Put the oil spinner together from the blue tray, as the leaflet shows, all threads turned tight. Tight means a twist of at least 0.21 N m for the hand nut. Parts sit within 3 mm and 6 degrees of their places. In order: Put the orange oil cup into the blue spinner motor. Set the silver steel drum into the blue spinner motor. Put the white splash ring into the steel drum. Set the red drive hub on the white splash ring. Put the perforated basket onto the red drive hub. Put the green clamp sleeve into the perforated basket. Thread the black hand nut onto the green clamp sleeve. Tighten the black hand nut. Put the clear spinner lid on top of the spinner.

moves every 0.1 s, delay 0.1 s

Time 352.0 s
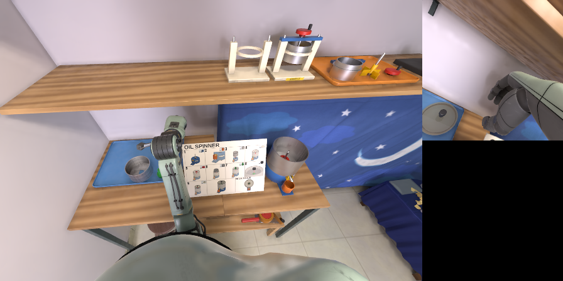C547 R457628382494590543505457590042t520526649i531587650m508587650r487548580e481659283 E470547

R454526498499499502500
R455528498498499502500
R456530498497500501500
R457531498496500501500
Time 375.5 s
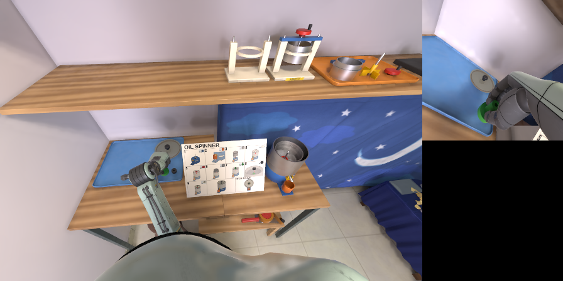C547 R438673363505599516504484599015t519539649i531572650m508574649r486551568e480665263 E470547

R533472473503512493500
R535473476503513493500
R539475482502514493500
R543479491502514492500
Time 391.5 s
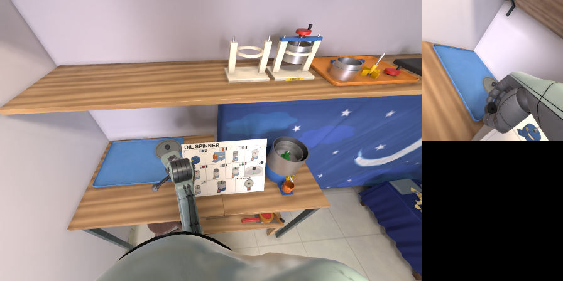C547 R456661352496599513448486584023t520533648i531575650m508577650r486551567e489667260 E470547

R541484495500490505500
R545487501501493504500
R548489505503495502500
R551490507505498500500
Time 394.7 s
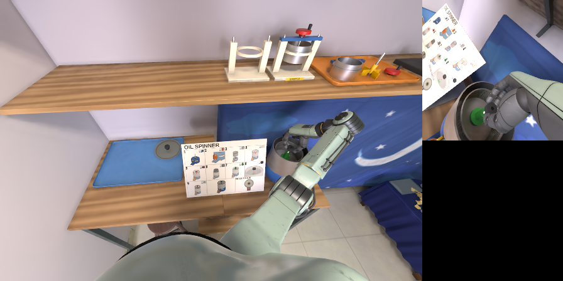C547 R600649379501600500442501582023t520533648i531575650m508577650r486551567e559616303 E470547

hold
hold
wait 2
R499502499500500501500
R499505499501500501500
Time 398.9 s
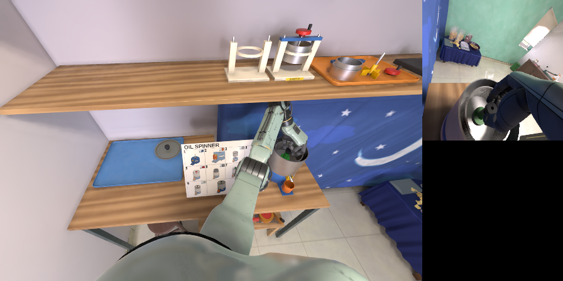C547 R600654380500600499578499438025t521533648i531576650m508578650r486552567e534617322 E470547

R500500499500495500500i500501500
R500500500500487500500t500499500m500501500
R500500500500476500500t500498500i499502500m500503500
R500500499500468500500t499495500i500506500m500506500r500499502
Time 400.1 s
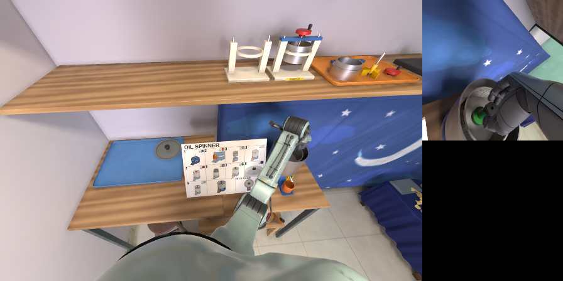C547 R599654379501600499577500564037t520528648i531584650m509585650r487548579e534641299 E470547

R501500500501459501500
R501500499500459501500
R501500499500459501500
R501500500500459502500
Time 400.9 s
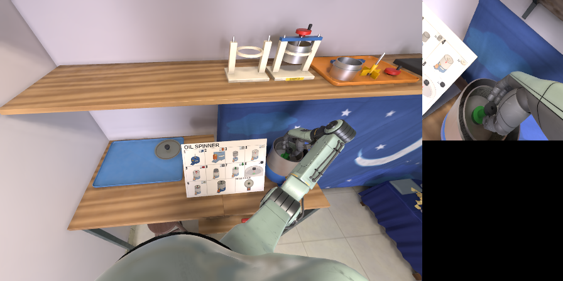C547 R600654379501600500464501593037t520528648i531584650m509585650r487548579e553627298 E470547

R500499499500472501500
R500499500500478501500
R500499500500482500500
R500499500500483500500
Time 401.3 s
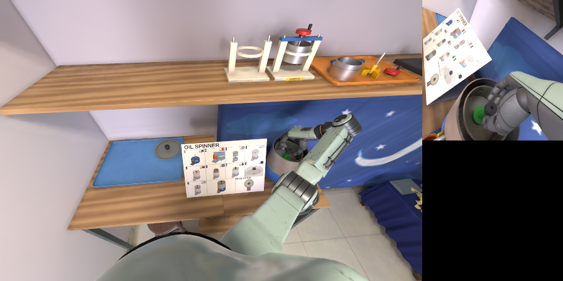C547 R600654380500600500431500572037t520528648i531584650m509585650r487548579e561612304 E470547

R500500500500484500500
R500499500500489500500
hold
hold
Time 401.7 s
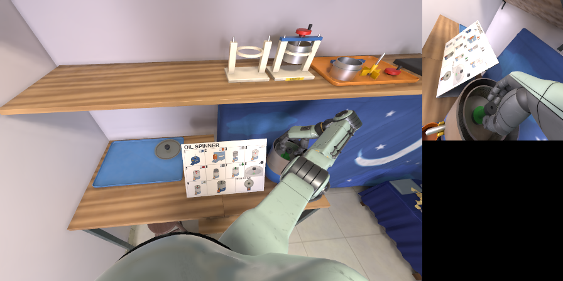C547 R600654379500600500418500557037t520528648i531584650m509585650r487548579e564599308 E470547

Ri500498500m499499500
R499500500500501500500t500504500i500494500m499495500
R500500500500502500500t500508500
R500500500500502500500t500504500i500494500m500495500
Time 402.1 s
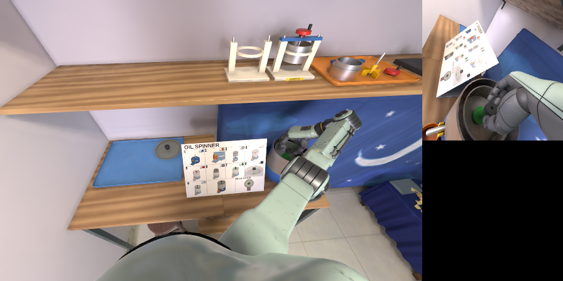C547 R600654379500600500419500558032t520530648i531580650m508582650r487548579e564599308 E470547

R500500500500503500500t500504500i500495500m500495500
R499500500500505500500t500500499i500498500m500499500
R500501500500510500500t501512497i499494498m500496498r500500499
R500501500500517500500t503523493i498489496m500492496r500500496
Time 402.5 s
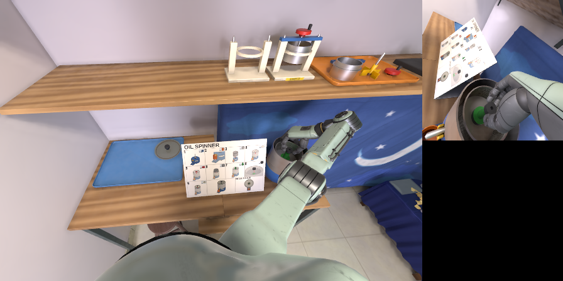C547 R600654380500600500423500563027t519532648i531577651m508578650r487548579e564603307 E470547

R500500499500522500500t503528491i498487495m500489495
R499500500500525500500i498487496r500500496
R499500500500527500500t504526492i498486496r500500497
R499499500500530500500t505526492r500500497
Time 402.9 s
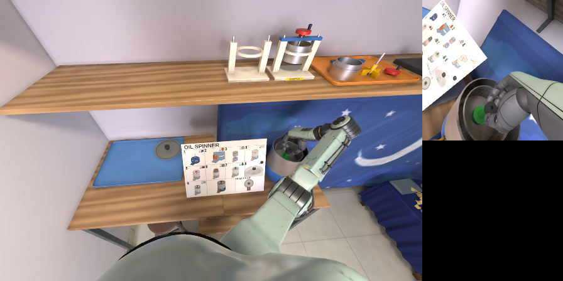C547 R600654379500600499445500583023t518535648i531577650m508576649r487548575e559617302 E470547

R499500500500534499500t506525492r500501497
R499500500500537499500t506523493i498487496m499491497r500501497
R499500501500539500500t505521494i498488496m499492497r500501497
R499500501500540500500t505520494r500501497
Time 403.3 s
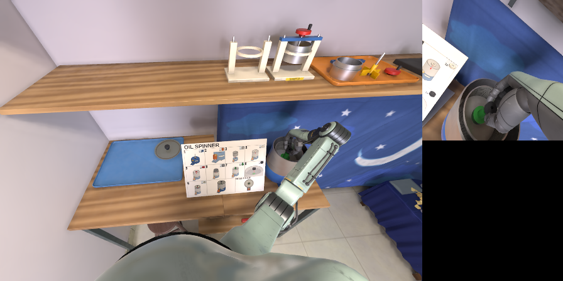C547 R600654379500600500500500600023t518535648i531577650m508576649r487549571e550632296 E470547

R499500501500541499500i498489497m500493498
R499500501500541499500t504519495r500501498
R499499501499541499500t504519495m500494498r500502499
R499500501499541499500
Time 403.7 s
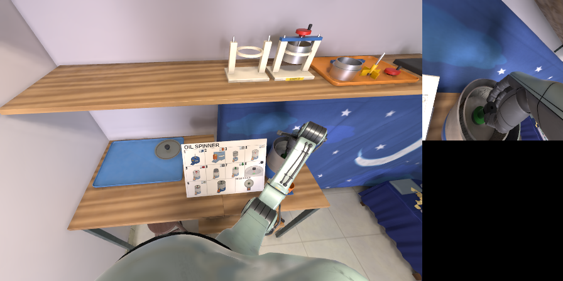C547 R600654379499600500559500581023t519535648i531577650m507576649r486551568e539640296 E470547

R499500501499541499500t504518495
R499500501499541499500i498490497m500494498
R500500502499541499500t504517496
R500500502499541500500
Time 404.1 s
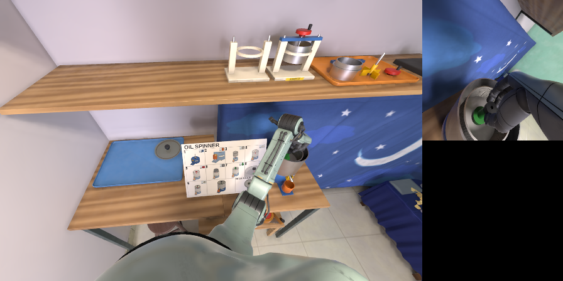C547 R600654379500600501595500531023t519535648i531577650m507576649r486552568e532640302 E470547

R500500501499541500500m500495498
R500500502498541500500t505517495
R500500502498538500500
R500500501499534499500
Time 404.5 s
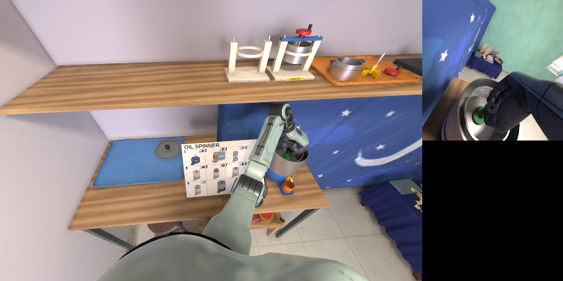C547 R600654380499600501595501469023t519534648i531577650m507577649r486552568e531630313 E470547

R500499501499530499500
R500499501499519500500
hold
Rt505518495i498489497m500493498
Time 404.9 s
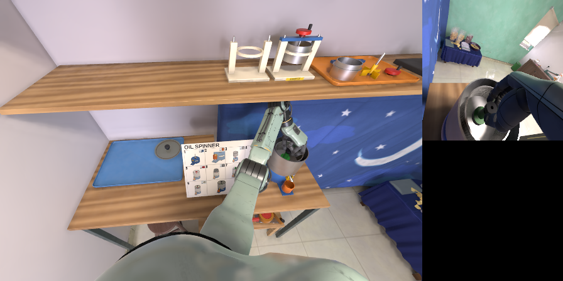C547 R599654379501600500578500437023t519535648i531577650m507577649r486552568e534618321 E470547

hold
Rt504514496i499491497m500495498
Rt501505499i500497499m500498499
R501500500499498501500t500499500i500501500m500501500
R501500500499497501500
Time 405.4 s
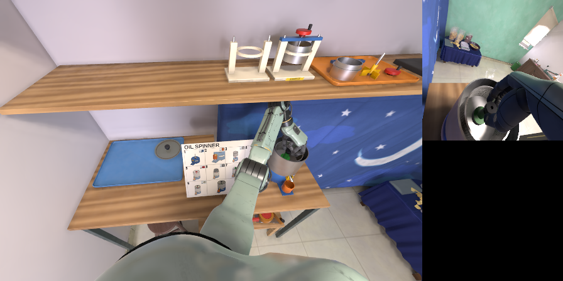C547 R600654380501600500578500437024t519534648i531577650m507577649r486552568e534618321 E470547

R500500501500494500500i500501500m500501500
R500500500500484500500t501500500i500501500m500501500
R500500500500474500500t500498500i500503500m500503500
R499500499500468500500t500495500i500506500m500506500r500498503
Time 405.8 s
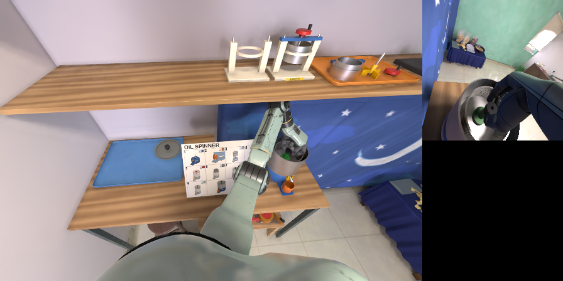C547 R600654380500600500585500448027t519532648i531579650m507579650r486552568e533622319 E470547

R499500499500463500500t500495500r500497507
R500500499500460500500t500497500i500503500m501503500r500497508
R501500499500459500500r500498507
R500500500500459500500t500501500r500499505
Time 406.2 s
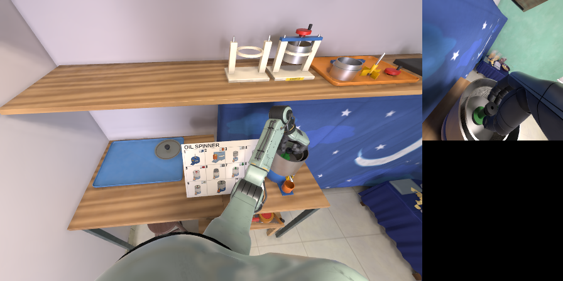C547 R600654379500600500600500501038t519528649i531585650m508584650r487549574e531635309 E470547

R500501500500460501500
R500501500500460501500r500500502
R501500499501459501500
R501500499501459501500
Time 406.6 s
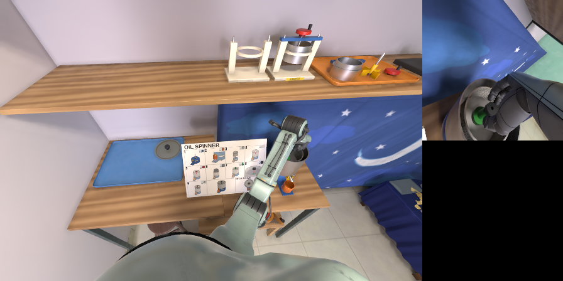C547 R600654380501600499581500559037t519528649i531585650m508584650r487548579e534641299 E470547

R501500500501459501500
R500500500500459501500
R500500500500460501500
R501500500500460502500
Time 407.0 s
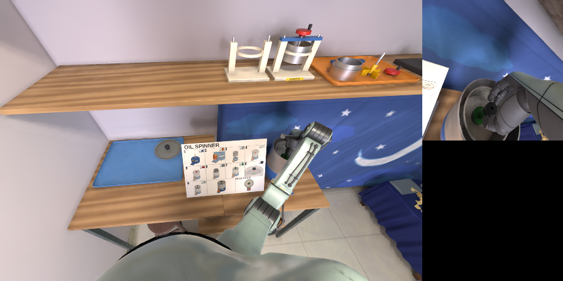C547 R600654379501600499530500595037t519528649i531585650m508584650r487548579e543638295 E470547

R501500499500459502500
R501500500500461502500
R500499500500466501500
R499499500500469501500
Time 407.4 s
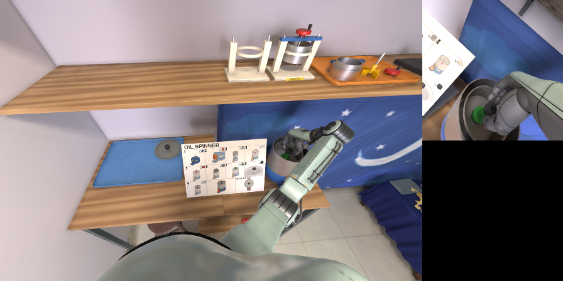C547 R600654380501600500469501595037t519528649i531585650m508584650r487548579e554627298 E470547

R500499499500473501500
R500499499500478500500
R500499500500481500500
R500500501500482500500
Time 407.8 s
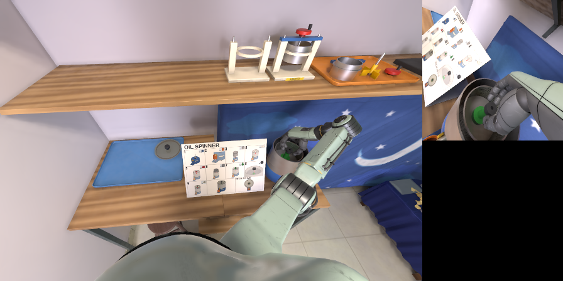C547 R600654379500600500436500577037t519528649i531585650m508584650r487548579e561612304 E470547

R500499500500485500500
R500499500500492500500
hold
hold
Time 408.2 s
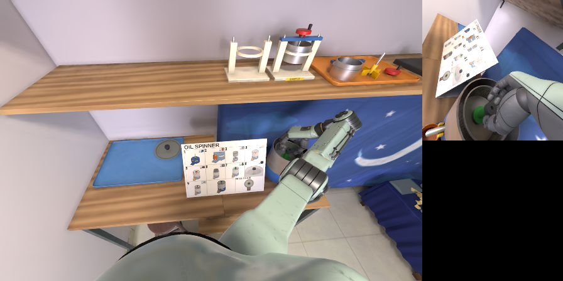C547 R600654379500600500419500559037t519528649i531585650m508584650r487548579e564600308 E470547

R499500499499501500500i500497500m500499500
Rt500504500i500494500m500496500
R500500500500501500500i500493499m500495500
R500500500500502500500t500504500i500493499m500495500
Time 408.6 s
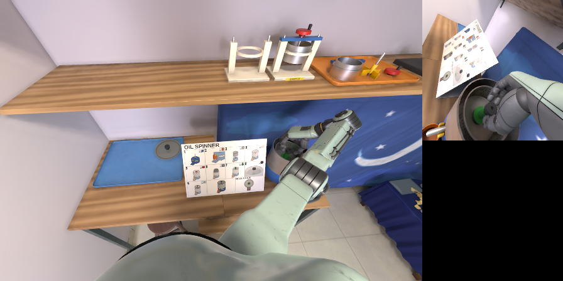C547 R600654379500600499419500559034t519529649i531582650m508583650r487548579e564600308 E470547

R500500500500503500500t500504500i500495500m500495500
R500500500500505500500t500499500i499500500m499500500
R500500500500511500500t501509498i499496499m500497499r500500499
R500500500500518500500t502519495i498492497m500493497r500500496
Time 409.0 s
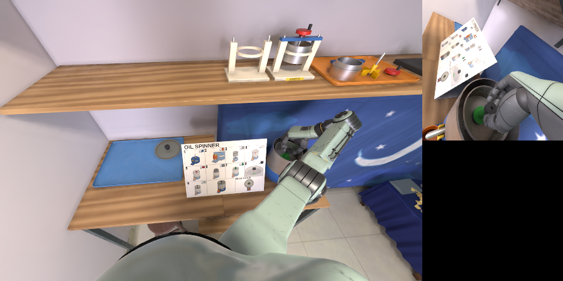C547 R600654379500600499422500563027t519532649i531577650m508578650r487548579e563603307 E470547

R500500500501523500500t503526492i498488496m500489495
R499500500501526500500t504526491i498487495m499489495r500500496
R499500500500528500500t504526492i498486496m499488496r500500497
R499500500500531500500r500500497
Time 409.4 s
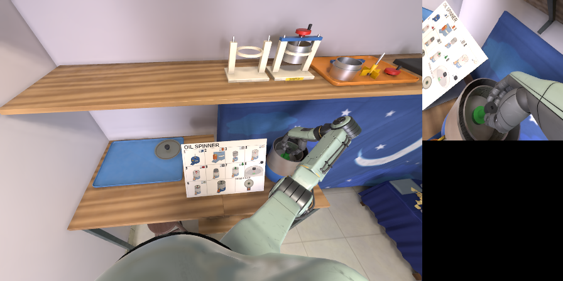C547 R600654379500600500447500585022t518535648i531576649m508576649r487548575e558619301 E470547

R499499501500536499500m500489496r500501497
R500500500500539499500t505524492i498488496m500490496r500501497
R500500500500540500500t504522493m500491496r500501497
R499500500500540500500t504520494i498490497m500492497r500501497
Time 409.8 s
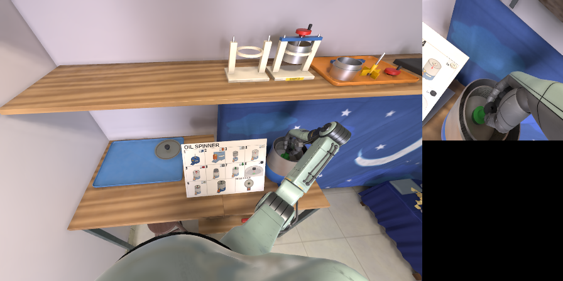C547 R600654379500600500498500600022t518535648i531576650m508576649r487549571e549633296 E470547

R499500501500540499500t504519495
R500500501499541499500t505518495i498491497r500501498
R500500501499541500500m499493497r500502499
R499500501499541500500t504517495
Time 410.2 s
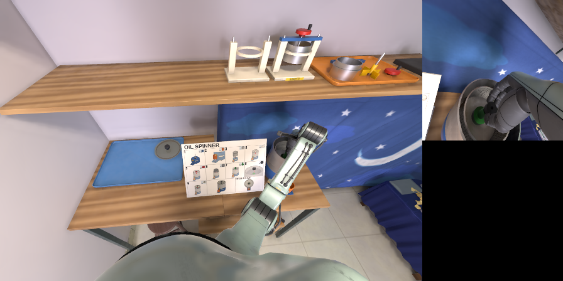C547 R600654379500600500557500582023t518534648i531576650m508576649r487550568e538641296 E470547

R499500501499541499500
R500500501499541499500t504518495
R500499501499540500500t504520494i499490497m500492497
R500499501499540500500i499489497
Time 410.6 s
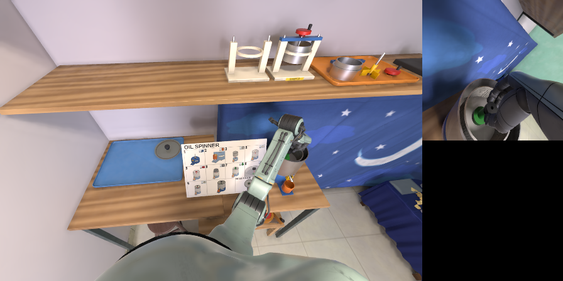C547 R600654379500600501595500533023t519534648i530576650m507576649r487552568e532639303 E470547

R500500501499541499500
R500499501498541499500
R500499501498537500500i498490497
R500499501499533500500
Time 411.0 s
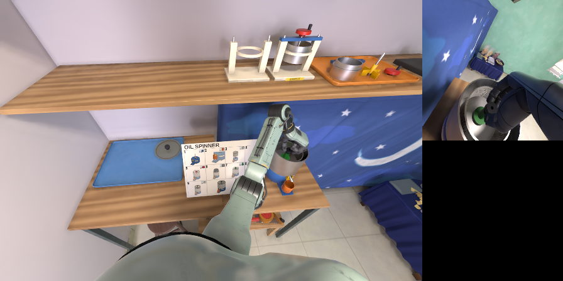C547 R600654380500600501596500472022t518534648i531576650m508576649r487552568e531629314 E470547

R500499500499527500500
R500499500499515501500
Rt505519495i498491497
Rt505517496m500493498
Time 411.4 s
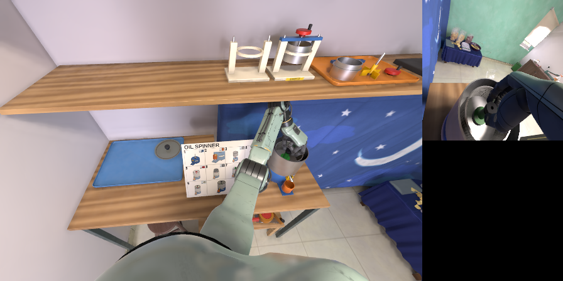C547 R600654380500600500578500438022t518535648i531576650m508576649r487552568e534618321 E470547

Rt505516496i499492498
Rt502509498i499495499m500496499
R500499500500499500500t500502500i500499500m500499500
R500500500500498500500t499500500i500500499m500500499
